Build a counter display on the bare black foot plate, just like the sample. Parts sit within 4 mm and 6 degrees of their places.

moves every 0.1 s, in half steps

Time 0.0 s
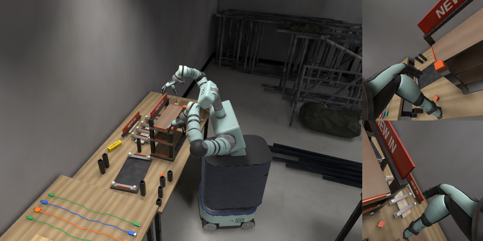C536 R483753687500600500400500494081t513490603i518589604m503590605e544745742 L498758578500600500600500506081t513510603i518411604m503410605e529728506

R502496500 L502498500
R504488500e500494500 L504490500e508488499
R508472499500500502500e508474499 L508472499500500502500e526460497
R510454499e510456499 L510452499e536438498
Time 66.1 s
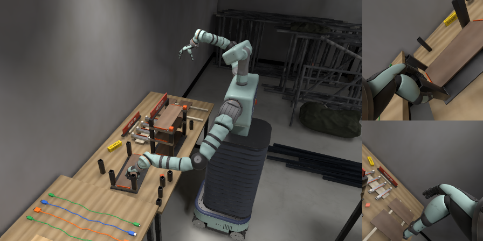C536 R514695717500600500406501533081t513490603i518589604m503590605e599680737 L436803523500600497598499479028t513480604i518440605m503439605e530747504

L502488502t500505500i500497500m500497500
L502462502t500509500i500493500m500493500
L504436500m500494500
L510416495500502502500
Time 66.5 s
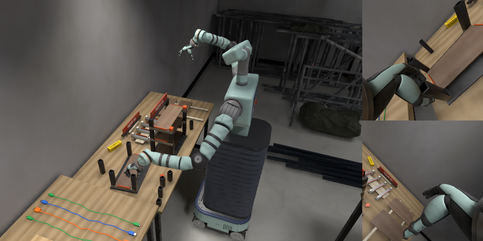C536 R514695717500600500406501533081t513490603i518589604m503590605e599680737 L436798523500600497598499479038t513486604i518435605m503435605e530745501

L519418490500506500500
L529448485500510500500
L538478480502514500500
L544492478502516500500
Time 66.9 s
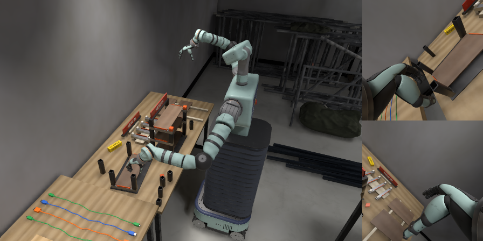C536 R514695717500600500406501533081t513490603i518589604m503590605e599680737 L441785521499600497596500473044t513489604i518433605m503432605e535738493

L550498475502516500500
L553500471502518500500
L565502463502524498500
L586504453502530498500e571488467
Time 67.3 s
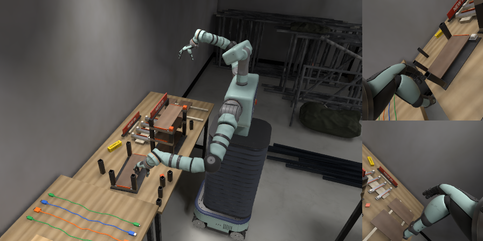C536 R514695717500600500406501533081t513490603i518589604m503590605e599680737 L452785515499600498592500460044t513489604i518433605m503432605e545735486

L594506450502532498500e578492472
L578504458502528498500
L551502471500518498500
L525500487500508500500
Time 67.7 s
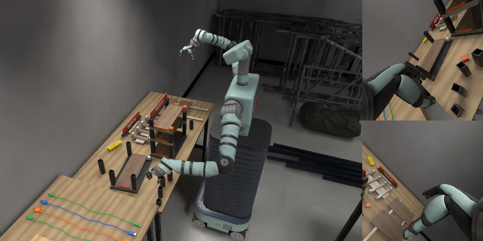C536 R514695717500600500406500533081t513490603i518589604m503590605e599680737 L470786504499600499581500441044t513489604i518433605m503432605e559733482

hold
hold
hold
B500501499
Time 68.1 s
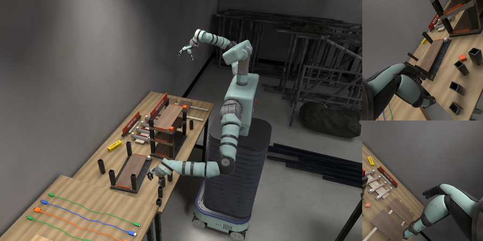C536 R514695717501600500406501533081t513490603i518589604m503590605e599680737 L471786504499600500580500440044t513489604i518433605m503432605e560733482

B499503493
B498506485
L502498498 B496511475
B495515467
